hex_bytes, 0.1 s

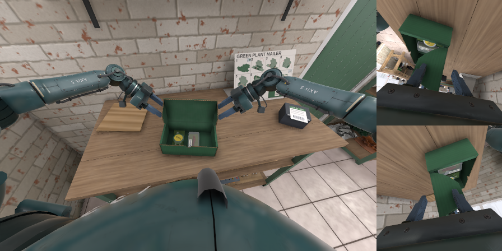R 139 362 412, -70 71 4, -11 -5 -99, 62. L -121 365 429, 70 72 -5, 2 4 100, 62. Base. Head 8 48. Camera 532, 0 74 67, 100 0 0

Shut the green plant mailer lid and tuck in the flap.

7F98087FE8008008006E87F97F88018008008006F9800800800800800
